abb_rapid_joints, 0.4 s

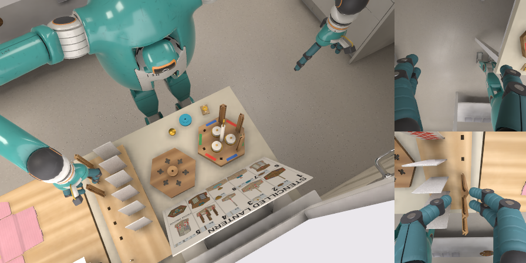R joints 124 93 -113 106 -70 80 -61, 421 -384 1041, 0 0 -100, 2 -100 0, 28, tips 0 -23 146, 12 22 147, -12 22 147. L joints 90 96 -63 97 -74 102 -65, 416 432 1107, 0 0 -100, 0 -100 0, 126, tips 0 75 145, 12 -74 147, -12 -74 147. Torso joints 475. Base. Camera 733 -149 1885, -33 15 -93, 47 88 -3
T_ROB_R: MoveAbsJ [123.8,92.8,-112.8,105.8,-69.6,80.1,-60.6], vmax, fine, tool0;
T_ROB_R: g_MoveTo 27.7;
T_ROB_R: Set_thumb [0.0,-22.9,145.7];
T_ROB_R: Set_index [11.5,22.0,146.7];
T_ROB_R: Set_middle [-11.5,21.8,146.7];
T_ROB_L: MoveAbsJ [90.4,95.9,-62.8,97.2,-73.6,101.5,-64.9], vmax, fine, tool0;
T_ROB_L: g_MoveTo 126.1;
T_ROB_L: Set_thumb [0.0,75.1,145.4];
T_ROB_L: Set_index [11.5,-74.1,146.5];
T_ROB_L: Set_middle [-11.5,-74.1,146.5];
Set_torso [475.1];
Set_base [0.0,0.0,0.0];

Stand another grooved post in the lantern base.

T_ROB_R: MoveAbsJ [123.4,93.1,-112.9,105.1,-70.0,80.5,-60.4], vmax, fine, tool0;
T_ROB_R: g_MoveTo 28.2;
T_ROB_R: Set_thumb [0.0,-23.2,145.8];
T_ROB_R: Set_index [11.5,21.6,146.8];
T_ROB_R: Set_middle [-11.5,22.1,146.8];
Set_base [-0.1,0.1,0.0];
